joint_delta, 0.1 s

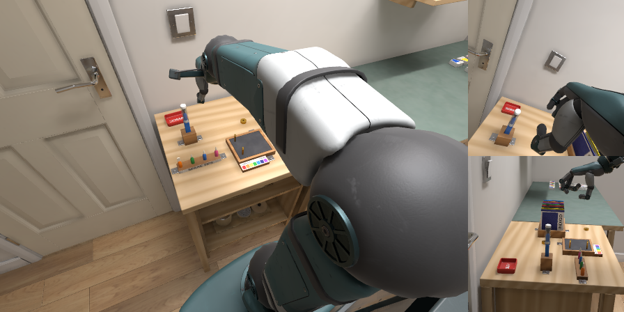R joints 12 -14 120 21 18, 526 -77 1066, 32 13 -94, 86 -45 23, 21, tips 16 22 106, 17 72 107, 6 44 74. Torso joints 474. Camera 6 132 1424, 56 -35 -75, -53 -85 0

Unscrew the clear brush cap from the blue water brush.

R489553445559539499t500501500i500500500m500500500
